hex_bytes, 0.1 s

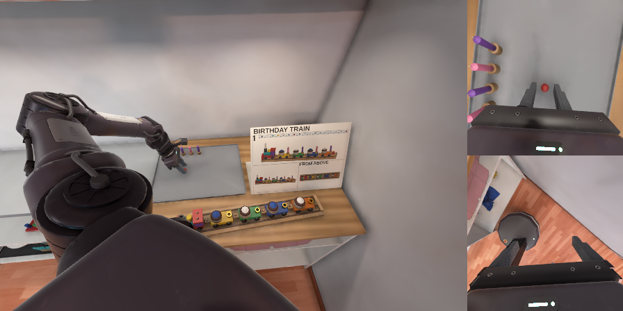R 409 446 -167, 0 100 0, 74 0 -67, 110. L -242 685 534, 31 95 5, 17 0 -99, 35. Base. Head 42 48. Camera 719, 0 74 67, 100 0 0

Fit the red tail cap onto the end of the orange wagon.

8008008008008008000007F47FE82A7FF7F47F7AF1800800800800800
